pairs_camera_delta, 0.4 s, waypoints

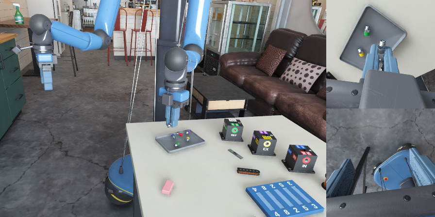R -467 -101 963, -7 93 35, -51 -33 79, 94. L 31 49 850, -5 93 37, -80 -25 54, 11. Base. Camera 463, 6 -92 -40

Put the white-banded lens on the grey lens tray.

R: position x=+0 y=+0 z=+0 | L: position x=-8 y=+1 z=+0 rotation rx=+1.7 ry=+0.8 rz=+0.9 grip=-4 | base forward=+0 left=+0 turn_left=+0.0
